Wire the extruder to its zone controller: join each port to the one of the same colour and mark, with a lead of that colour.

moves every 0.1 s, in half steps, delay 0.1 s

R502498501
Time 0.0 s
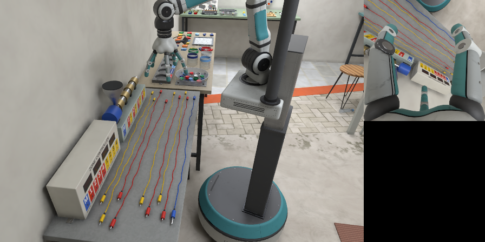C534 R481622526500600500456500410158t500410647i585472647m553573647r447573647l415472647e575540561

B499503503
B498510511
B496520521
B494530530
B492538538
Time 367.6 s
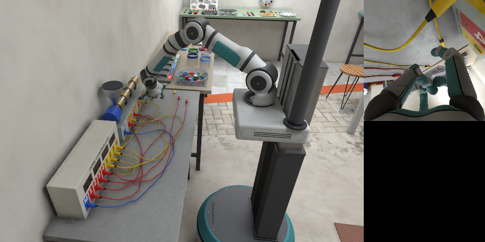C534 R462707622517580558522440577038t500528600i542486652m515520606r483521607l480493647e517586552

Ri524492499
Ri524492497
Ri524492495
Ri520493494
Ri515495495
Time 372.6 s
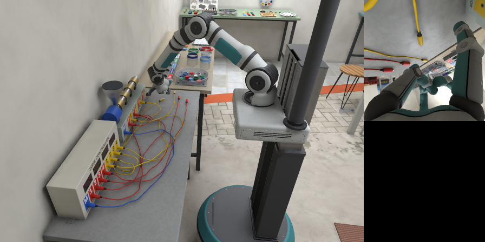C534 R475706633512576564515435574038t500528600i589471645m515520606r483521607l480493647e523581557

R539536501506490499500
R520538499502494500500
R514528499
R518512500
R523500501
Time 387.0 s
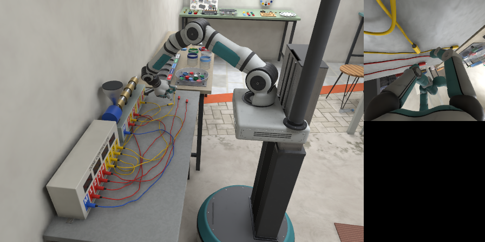C534 R479707619544580542558439555038t500528600i526492648m515520606r483521607l481494647e517588555

hold
R502506500501498498500
R502518500507494494500
R502534500512490489500
R501544498515486486500
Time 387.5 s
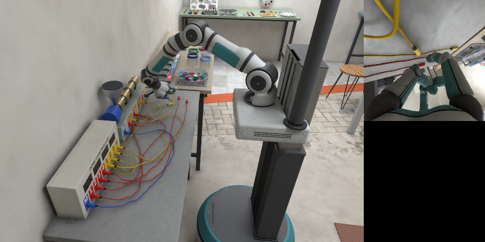C534 R479711619545575548552434554038t500528600i520494647m515520606r483521607l481494647e515592554

R502544500514488488500
R500536502507492494500
R498518509502492500500
R495504514500490500500
R499502506500492500500
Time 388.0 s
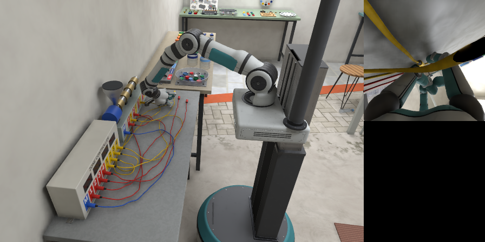C534 R478718621544570556543428555038t500528600i519494646m515520606r483521607l481494647e512599554

R503504497l500498500
R505504495i501498501
R505504497i501496502l500495501
Ri501494502l499493502
Ri501491502l497491503
Ri502489502l496490503
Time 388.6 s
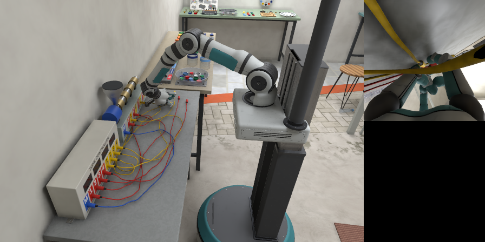C534 R479718621543569558542428555038t500528600i519495647m515520606r483521607l482495646e512599554

hold
Ri490502499l510503499
Ri484504494l516505493
Ri485504494
Ri493499497l508501496
Ri494496498l507499497
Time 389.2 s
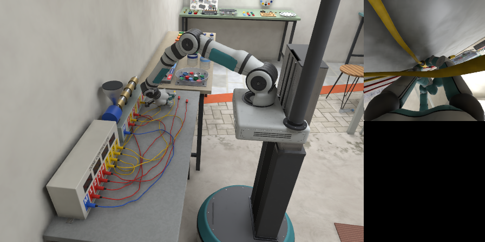C534 R479719620543570557542428555038t500528600i513499646m515520606r483521607l489498645e512599554

hold
Ri495496499l508500497
hold
hold
hold
Ri480504487l518505487
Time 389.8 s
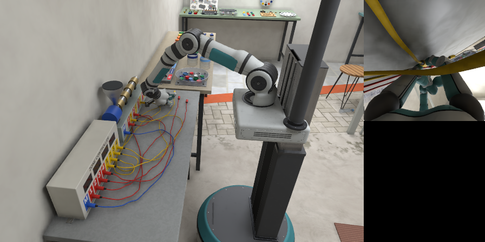C534 R479719620543570557542428555038t500528600i513498646m515520606r483521607l489498646e512599554

Rl520505486
Rl519504487
Ri482503488l519500488
hold
Rl518499489
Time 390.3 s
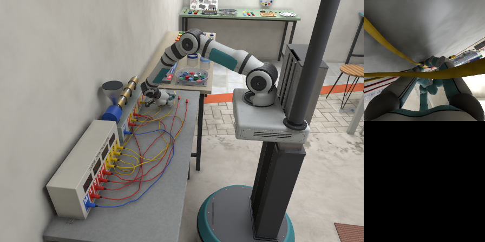C534 R479719621543570557542428555038t500528600i512499645m515520606r483521607l489501645e512599554

hold
hold
hold
R500484498500498500500
R499470494500494500500
R495458487500482500500
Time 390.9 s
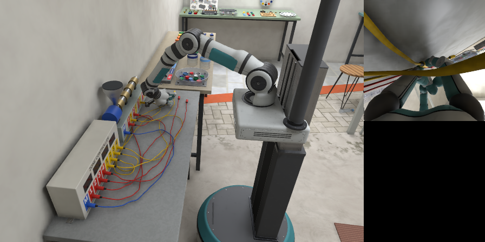C534 R478717620543570558542428556038t500528600i512499645m515520606r483521607l489501645e512596553

R491454482500470500500
R489460474500462500500
R487472472500458500500
R486478475500456500500
R486482475500456500500
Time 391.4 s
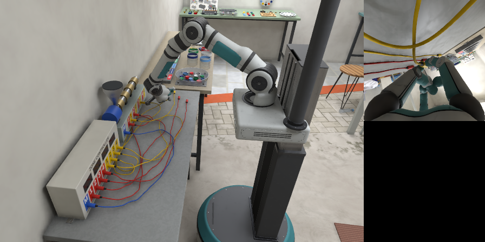C534 R475708615522570568521428566038t500528600i512499645m515520606r483521607l489501645e517581546

R487486474498456500500
R487490474498456500500
R487490474500456502500
R487492474500456502500
R487494474498456500500
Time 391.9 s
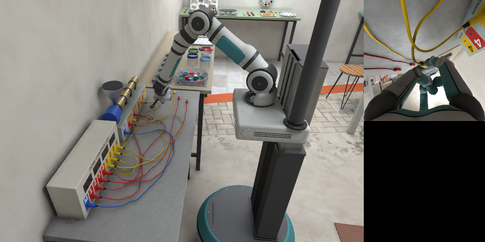C534 R470705607492570571492428569038t500528600i512499645m515520606r483521607l489501645e522572543

R486494477498456500500
R486494477500456500500
R486496477500456500500
R486498477500456500500
R486500477500456500500
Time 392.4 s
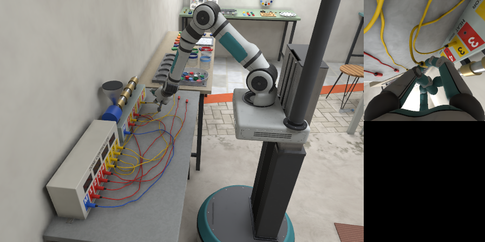C534 R465704600464570561464429560038t500528600i512499645m515520606r483521607l489501645e527567544

R486500477498456500500
R484498477498456500500
R486502477500454500500
R484504477500454500500
R484504477500456500500
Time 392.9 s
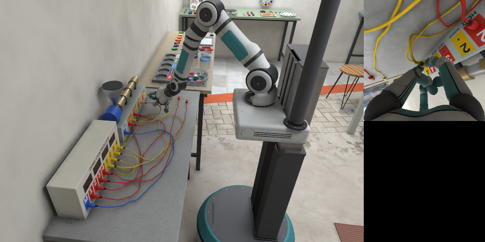C534 R460705593442571541442429541038t500528600i512499645m515520606r483521607l489501645e530566548

R482506476500456500500
R482508476498456500500
R480510478498456500500
R479516482500460500500
R480518484500466500500
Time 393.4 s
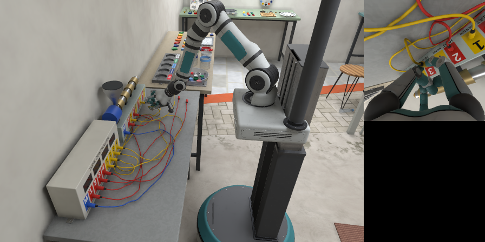C534 R454707586431571515430430515038t500528600i512499645m515520606r483521607l489501645e530570554

R478522487500474500500
R479524491500482500500
R484520496500490500500
R491512498500494500500
R496506499
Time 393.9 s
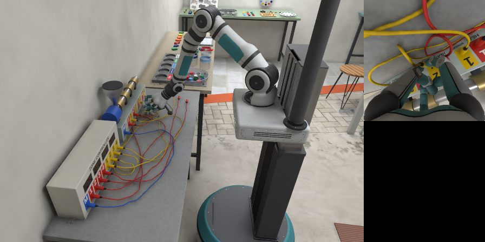C534 R448713584430572502429430502038t500528600i511499645m515520606r483521607l489501645e527576558

hold
hold
hold
hold
R498494500500500502500
R492490500499500504500
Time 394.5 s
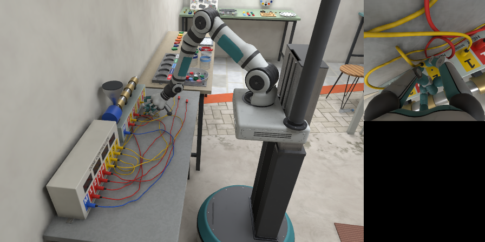C534 R448714584430571502429430501038t500528600i511499645m515520606r483521607l489501645e527577558

R484486502499498506500
R478484503499496506500
R476486504499498506500
R478492501
R482496502
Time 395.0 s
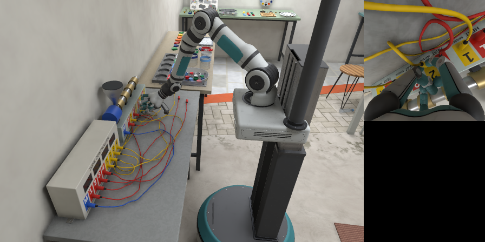C534 R442711585426568500432426500038t500528600i511499645m515520606r483521607l489501645e526578558

R488496501
R492496502
R494498501
R494498501
R494498499
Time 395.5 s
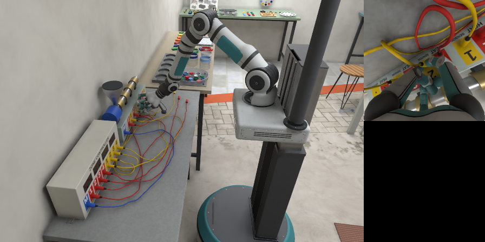C534 R439711585426568500432426501038t500528600i512499645m515520606r483521607l489500645e525579557

hold
R498498500
hold
hold
R498498499
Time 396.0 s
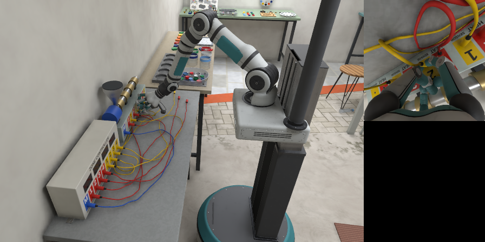C534 R438711585426568500432426501038t500528600i512498645m515520606r483521607l489499645e525579557

R494496499
R490496500
R488496501
R488496501
R488496501
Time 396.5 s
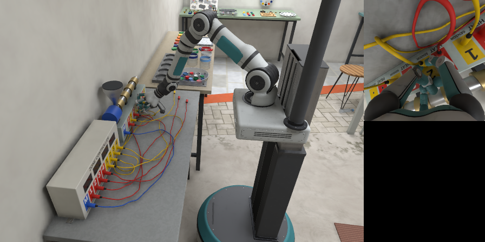C534 R437710585427568500432427501038t500528600i512497645m515520606r483521607l490497645e525579557

hold
hold
R496500499
hold
Ri500499498l499500498
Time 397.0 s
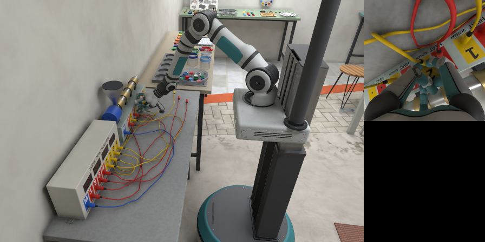C534 R436710585427568500432427501038t500528600i511500644m515520606r483521607l492494644e524579557

Ri510497500l490497500
hold
Ri509496500l490497500
Ri509496500l490497499
Ri505498500l494498499
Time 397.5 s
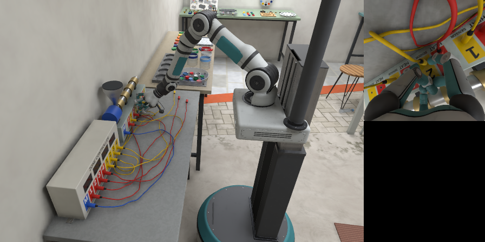C534 R436710586426567501433426501037t500528600i520498643m515520606r484520606l482491643e524579557

Ri507498501l497499500
Ri508498502
Ri509498503
Ri509498504
Ri507498505
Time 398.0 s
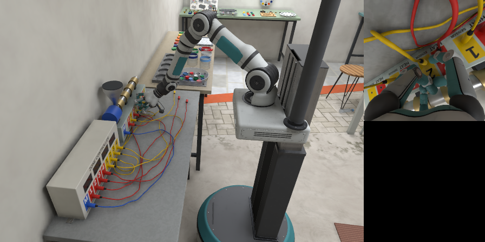C534 R436710586426567500433426501037t500528600i524496643m515520606r484520606l478490643e524579557

Ri504499504
Ri502500503
Ri499500501
R503502495502504500500i497500499
R511502493501508498500i495501497
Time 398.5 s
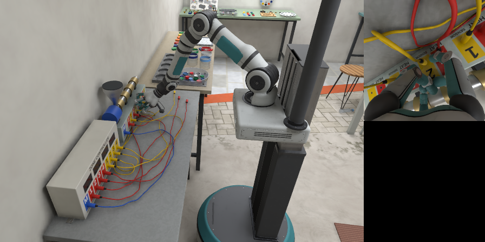C534 R436710585426568501432426501037t500528600i524497646m515520606r483520607l478490643e524579557

R523504492501512496500i495500495
R531502492501516496500i498499496
R527498493501514496500i500498499l501501501
R517498496499508496500i502497503l501502503
R508500498500504498500i501498504
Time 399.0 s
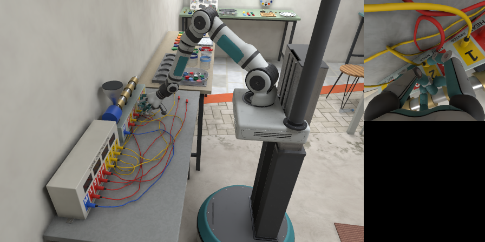C534 R442711584430570508430429509038t500528600i520495642m515520606r483521607l478491644e525576554

Ri501498504l500502502
R502498500
Rl500501501
Ri490502500l510504500
hold
Ri490503500l510504500
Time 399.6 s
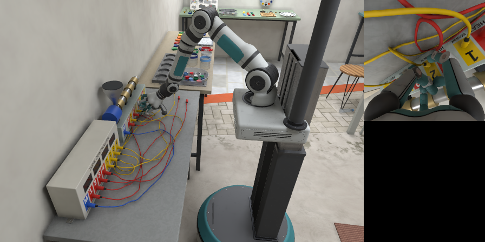C534 R442711584430571509430429509038t500528600i518494647m515520606r483521607l482494647e525575554

Ri489504497l511504498
Ri491503497l509503497
Ri491503497
Ri487504495l511503495
Ri486504494l516504492
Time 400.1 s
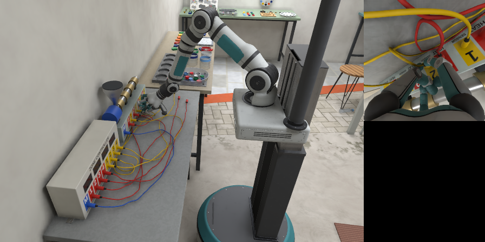C534 R443711584430571509430429509038t500528600i509498647m515520606r483521607l490497647e525575554

Ri483504491l517503491
Ri480504486l520503488
Ri480503487l521503486
Ri480502487l521502486
hold
hold
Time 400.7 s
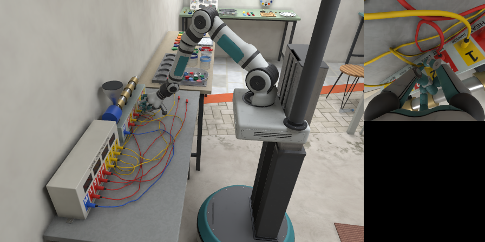C534 R443711584430571509430429509038t500528600i508498647m515520606r483521607l491498647e525575554

R494496501
R488496503
R483496504
R476496504
R472494505
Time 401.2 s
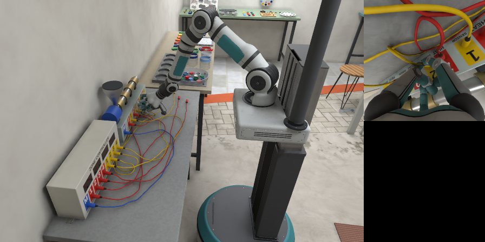C534 R441711584430571509429430509038t500528600i508494648m515520606r483521607l491495647e525576554

R472496503i493507494l508507494
R472496503i493511493l512512490
R472498503i491517491l515517487
Ri486520487l515520486
Ri485520486l514520487
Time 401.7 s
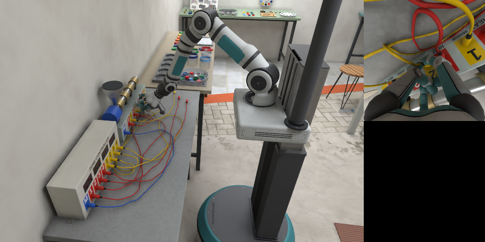C534 R440711585431572509428431510038t500528600i510495646m515520606r483521607l492496645e524577553

Ri486520487l513519488
hold
R470490503
R476490502
R484490502
R494490499
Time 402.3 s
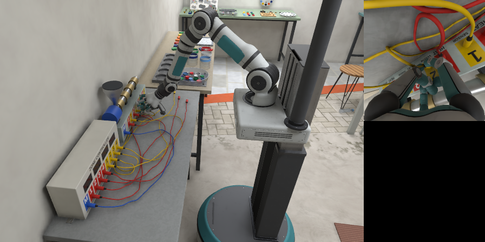C534 R441712584431572509428431510038t500528600i509500645m515520606r483521607l491500645e524576554

R504490499
R506492499
R504494499i492486500l509487499
R502492500i492486501l511487499
R502494500i492486501l513487498
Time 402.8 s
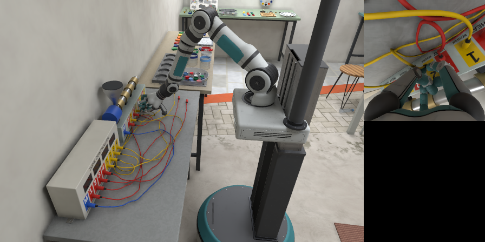C534 R442711584430571509430429509038t500528600i507504644m515520606r483521607l493503645e525575554

Ri490486498l514488495
Ri489487495l515489492
Ri506489501l498489499
Ri508492501l492492501
Ri509495501l491496501
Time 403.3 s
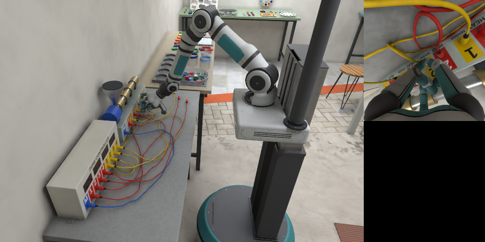C534 R442709584429570509431429509038t500528600i507494646m515520606r483521607l494494646e526575554

Ri511499501l489499501
Ri511503500l488502500
Ri506503499l493502500
Ri502502499l497501500
hold
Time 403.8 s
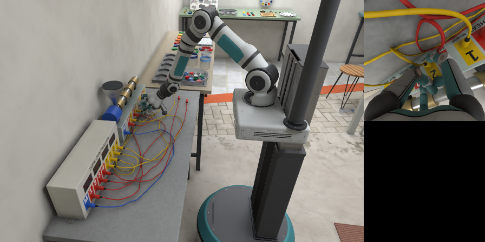C534 R443711584430571509430429509038t500528600i520493647m515520606r483521607l480493646e525575554

hold
Ri499500500
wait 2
R512490499
R525480500500502500500
R547468505500512500500
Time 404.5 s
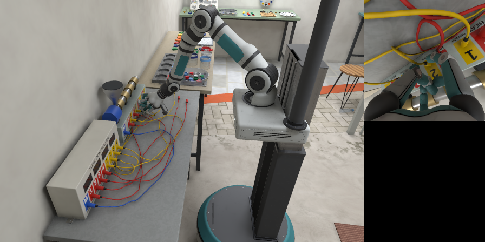C534 R445709584430571509430429509038t500528600i519494647m515520606r483521607l481494646e527573554

R564462511500522498500
R568470518500530498500
R562482526499538496500
R555490532499542496500
R549494533499542496500
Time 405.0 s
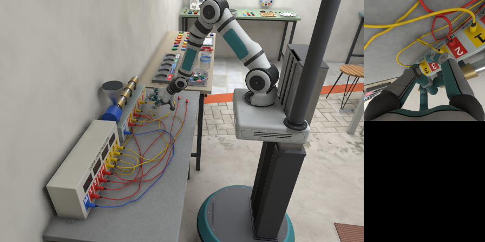C534 R462702591437572529435431531038t500528600i519494647m515520606r483521607l481494646e535564550

R547498534499542496500
R547498534497542497500
R547496534497542497500
R550498535499542496500
R547498534499544496500
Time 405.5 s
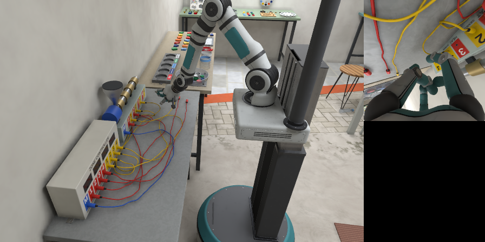C534 R476702601455575549450434556038t500528600i519494647m515520606r483521607l481494646e537561548

R547498534498544499500
R548498536498542499500
R548500536497542497500
R548500536496544499500
R548500536496544499500
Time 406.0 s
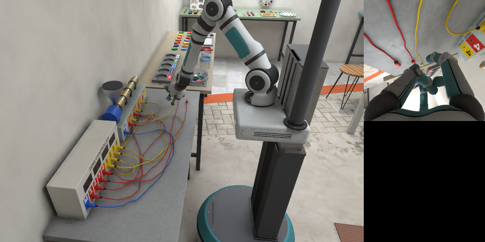C534 R489702611479577560476437573038t500528600i519494647m515520606r483521607l481494646e537561549

R547500534498542499500
R545500532498538499500
R540500527498534499500
R535498524498530499500
R528498520498524500500
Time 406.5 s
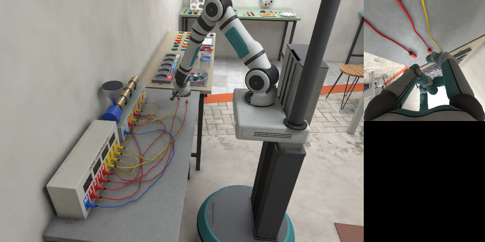C534 R501702619501579561501439579038t500528600i519494647m515520606r483521607l481494646e538563552

R522500515498518500500
R515498511500512500500
R510498506500508500500
hold
hold
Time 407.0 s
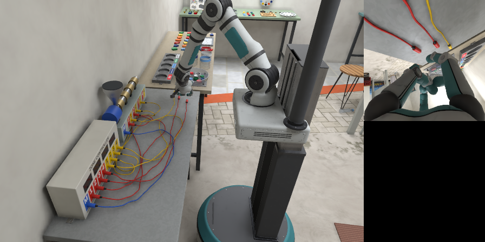C534 R504703622507580560510440579038t500528600i519494647m515520606r483521607l481494646e538563554

hold
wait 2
R504506501502500500500
R505516505506500499500
R511530510512498499500
R514542513516498498500
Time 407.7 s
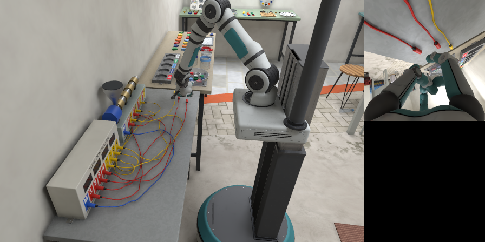C534 R505706623507577564509436576038t500528600i519494647m515520606r483521607l481494646e535567556

R514550513516498498500
R511548512514498499500
R510538508510498500500
R507526502506498501500
R504516501504500501500
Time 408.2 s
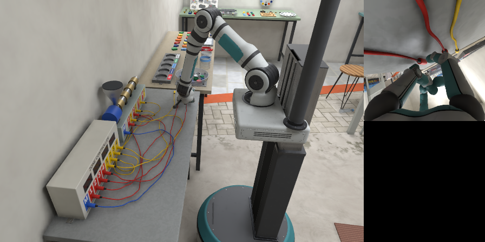C534 R507718626507569572507428569038t500528600i519494647m515520606r483521607l481494646e528578561

R502508500
Ri501498501l499498501
Ri502496502l499496502
Ri503494502l498494503
Ri503492503l498492503
Ri489499499l511498499
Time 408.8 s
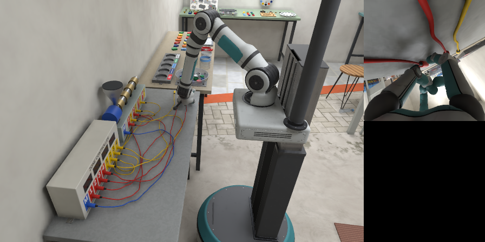C534 R507718626507568573508427568038t500528600i518495646m515520606r483521607l481496646e528579561

Ri484502494l520504488
hold
Ri492499496l513502491
Ri492496497l511499493
Rl510498495
